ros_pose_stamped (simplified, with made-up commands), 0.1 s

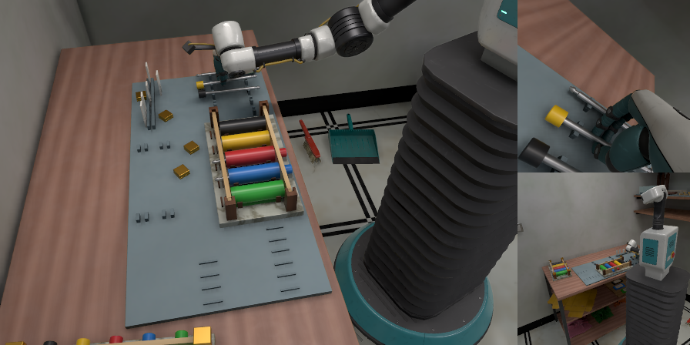R 424 -589 856, 0 0 -100, -35 -94 0, 5, tips 15 36 124, 24 55 126, 6 56 125, -10 41 57, -22 41 51. Base. Camera 873 416 1621, -34 -59 -73, -86 50 -1
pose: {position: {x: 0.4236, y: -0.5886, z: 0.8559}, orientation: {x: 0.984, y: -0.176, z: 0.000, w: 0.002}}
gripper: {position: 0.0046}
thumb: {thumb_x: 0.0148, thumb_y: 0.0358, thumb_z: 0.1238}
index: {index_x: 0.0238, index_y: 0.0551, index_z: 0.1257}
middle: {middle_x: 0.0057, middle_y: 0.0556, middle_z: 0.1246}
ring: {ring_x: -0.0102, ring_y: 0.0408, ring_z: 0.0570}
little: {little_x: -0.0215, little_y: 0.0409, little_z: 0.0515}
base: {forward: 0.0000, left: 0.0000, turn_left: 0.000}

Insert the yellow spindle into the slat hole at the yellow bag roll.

pose: {position: {x: 0.4233, y: -0.5882, z: 0.8662}, orientation: {x: 0.984, y: -0.176, z: -0.001, w: 0.002}}
gripper: {position: 0.0000}
thumb: {thumb_x: 0.0161, thumb_y: 0.0492, thumb_z: 0.1191}
index: {index_x: 0.0219, index_y: 0.0462, index_z: 0.1224}
middle: {middle_x: 0.0054, middle_y: 0.0498, middle_z: 0.1218}
ring: {ring_x: -0.0103, ring_y: 0.0414, ring_z: 0.0564}
little: {little_x: -0.0212, little_y: 0.0409, little_z: 0.0511}
base: {forward: 0.0001, left: 0.0001, turn_left: 0.000}
